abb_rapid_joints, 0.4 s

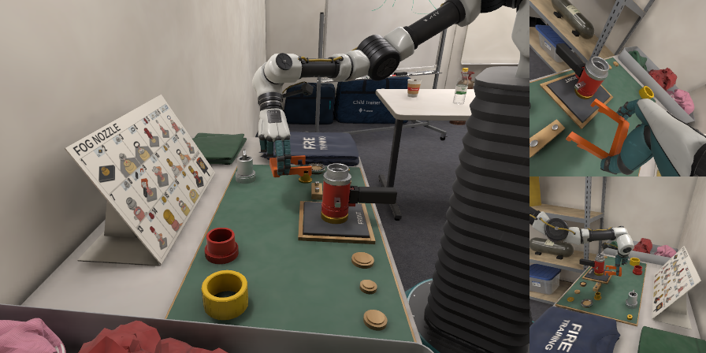R joints 42 39 45 63 -82 -71, 516 -507 132, -1 1 -100, 73 68 0, 76, tips 15 2 124, 23 93 125, 6 93 125, -10 42 56, -22 42 51. Torso joints 447. Base. Camera 1227 -14 490, -72 -55 -42, -60 80 -2
MoveAbsJ [42.5,39.2,44.9,62.5,-81.8,-71.0], vmax, fine, tool0;
g_MoveTo 76.3;
Set_thumb [14.9,1.7,124.5];
Set_index [23.1,92.9,125.4];
Set_middle [5.9,93.2,125.4];
Set_ring [-10.5,42.1,56.2];
Set_little [-22.0,41.5,50.9];
Set_torso [446.9];
Set_base [0.0,0.0,0.0];

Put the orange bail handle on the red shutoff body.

MoveAbsJ [41.8,30.9,51.5,51.7,-74.0,-53.5], vmax, fine, tool0;
g_MoveTo 61.3;
Set_thumb [17.7,47.4,117.3];
Set_index [21.8,67.8,124.4];
Set_middle [5.4,71.2,122.4];
Set_ring [-10.7,42.3,56.1];
Set_little [-21.2,40.7,51.2];
Set_base [-0.1,0.0,0.0];
